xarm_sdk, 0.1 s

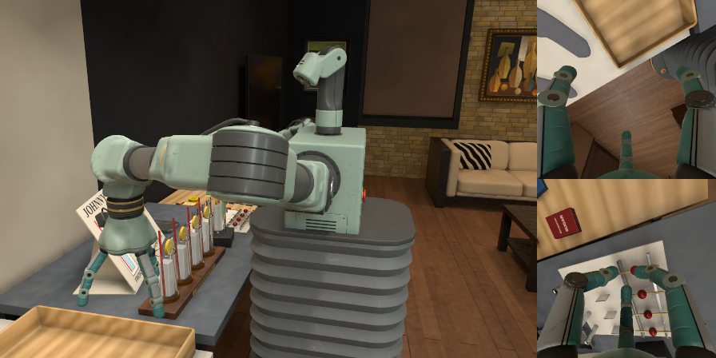R 440 -707 77, 17 -19 -97, -65 71 -26, 28, tips 0 -22 146, 19 10 146, -19 11 147. L 320 438 272, 0 0 -100, 0 -100 0, 142, tips 0 82 147, 71 -41 147, -71 -41 147. Base. Camera -65 1047 670, 21 -94 -26, -97 -22 1
right.set_servo_cartesian([440.0, -707.3, 77.4, -164.9, -0.2, -137.5])
right.set_gripper_position(165)
right.move_thumb(0.0, -21.7, 146.5)
right.move_index(18.6, 10.4, 146.5)
right.move_middle(-19.4, 11.0, 146.8)
left.set_servo_cartesian([319.7, 438.0, 272.2, 180.0, 0.1, 0.0])
left.set_gripper_position(850)
left.move_thumb(0.0, 82.0, 146.6)
left.move_index(71.1, -41.0, 146.5)
left.move_middle(-71.1, -41.0, 146.5)
base.move(0.0, 0.0, 0.0)

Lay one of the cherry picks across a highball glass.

right.set_servo_cartesian([440.7, -707.0, 71.7, -164.9, -0.1, -137.5])
right.set_gripper_position(167)
right.move_thumb(0.0, -21.3, 145.8)
right.move_index(18.7, 10.6, 146.7)
right.move_middle(-19.9, 11.1, 146.5)
left.set_servo_cartesian([319.8, 437.9, 272.2, 179.9, 0.1, 0.0])
base.move(0.0, -0.1, 0.0)
